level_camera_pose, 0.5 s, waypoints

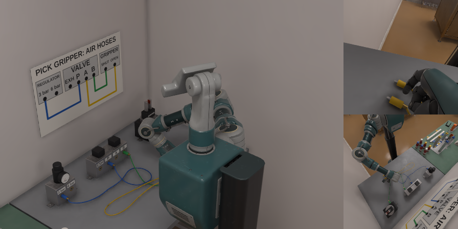R 40 1197 1657, 27 91 32, 69 5 -72, 40, tips 15 9 115, 15 85 116, 7 43 74, -10 40 66, -22 39 59. Base. Camera 1224, 0 50 87, 100 0 0
R510799664527591532569505428040t500500500i500500500m500500500r500500500l500500500 B500500500

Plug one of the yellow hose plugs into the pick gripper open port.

R510805665526591531569505427040i500499500
